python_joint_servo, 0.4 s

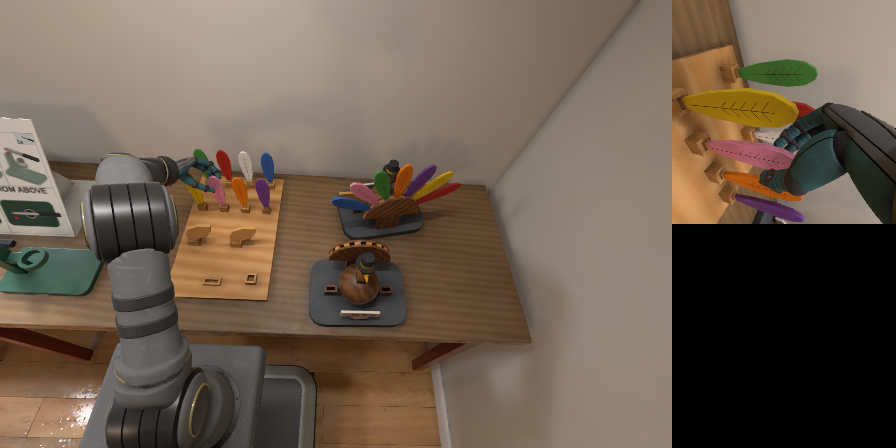R joints 1 39 34 96 -87 64 63, 558 77 129, 0 -64 -77, 100 0 0, 26, tips 12 20 105, 17 59 106, 4 59 106. Torso joints 575. Base. Camera 48 -207 770, 53 -4 -85, 2 -100 6
arm.servo_j([0.016, 0.673, 0.589, 1.675, -1.510, 1.109, 1.106])
arm.gripper.move(0.026)
arm.move_thumb(0.012, 0.020, 0.105)
arm.move_index(0.017, 0.059, 0.106)
arm.move_middle(0.004, 0.059, 0.106)
torso.move(0.575)
base.move(0.000, 0.000, 0.000)

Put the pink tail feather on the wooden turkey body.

arm.servo_j([0.026, 0.680, 0.598, 1.681, -1.523, 1.110, 1.115])
arm.gripper.move(0.013)
arm.move_thumb(0.013, 0.030, 0.105)
arm.move_index(0.018, 0.052, 0.106)
arm.move_middle(0.004, 0.051, 0.106)
